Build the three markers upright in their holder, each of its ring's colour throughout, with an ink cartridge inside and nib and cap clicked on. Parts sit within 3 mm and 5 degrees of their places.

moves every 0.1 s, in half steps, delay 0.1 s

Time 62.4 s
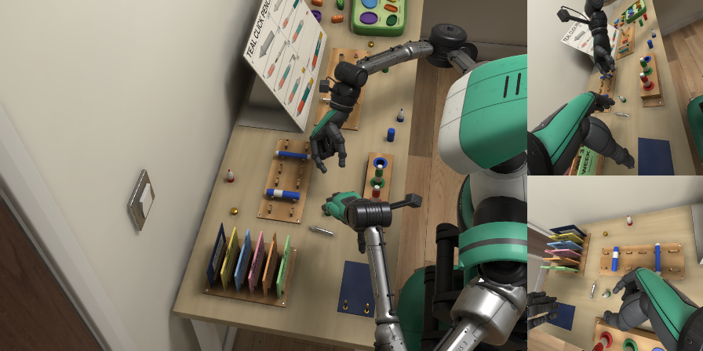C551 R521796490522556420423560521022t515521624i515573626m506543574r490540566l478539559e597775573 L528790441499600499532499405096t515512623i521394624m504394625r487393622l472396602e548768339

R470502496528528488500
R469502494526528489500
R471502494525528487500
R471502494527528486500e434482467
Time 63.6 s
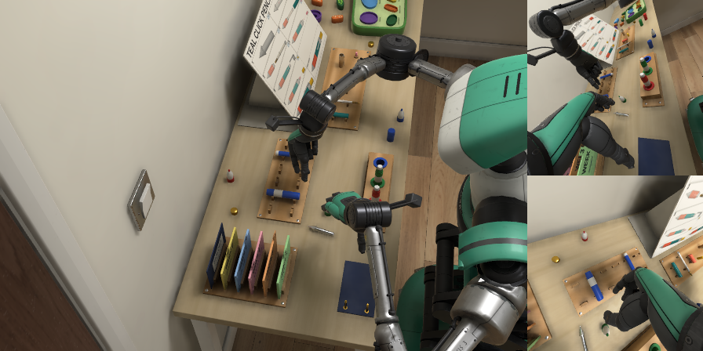C551 R501800488504590456469543585022t515521624i515573626m506543574r490540566l478539559e561764551 L528790441499600499532499405096t515512623i521394624m504394625r487393622l472396602e548768339

R469508494526526489500e459444437
R469510492526528489500e463446429
R469510494526528489500e466450422
R471510492528526488500e467458412
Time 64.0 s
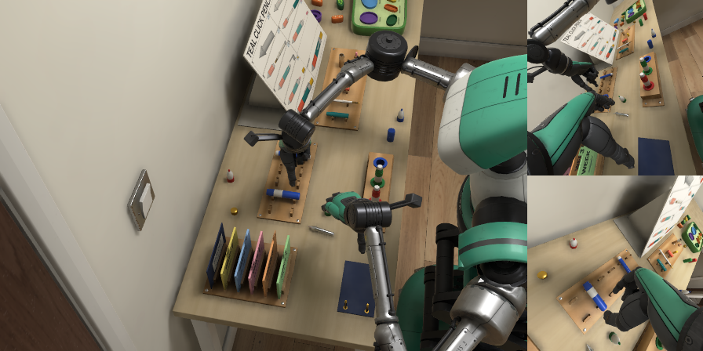C551 R495803488506596473490528595022t515521624i515573626m506543574r490540566l478539559e553753539 L528790441499600499532499405096t515512623i521394624m504394625r487393622l472396602e548768339

R471516494527526486500e470474407
R471518494526526489500e473488406
R476518496522522490500e480498414
R481518497519518493500e486508427
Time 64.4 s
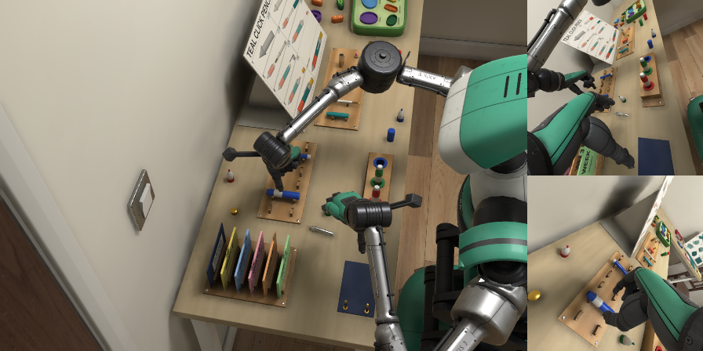C551 R489806487511599490510509599022t515521624i515573626m506543574r490540566l478539559e547747520 L528790441499600499532499405096t515512623i521394624m504394625r487393622l472396602e548768339

R487516499512512497500
R494514500506506498500
R498508501502502499500
R500504500
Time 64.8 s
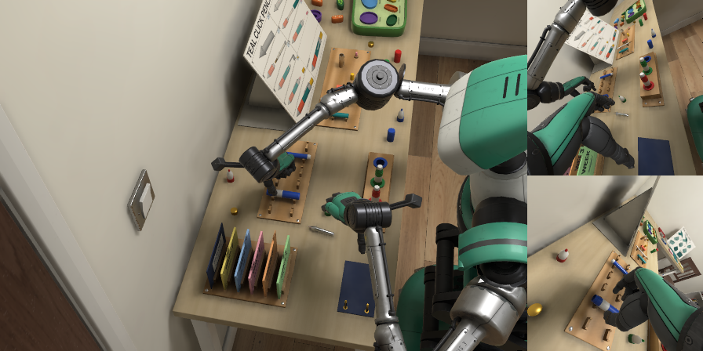C551 R486809487514599497519500598022t515521624i515573626m506543574r490540566l478539559e545749510 L528790441499600499532499405096t515512623i521394624m504394625r487393622l472396602e548768339

hold
hold
R499514498t500504500i500495500
R499528498t500505500i500494500
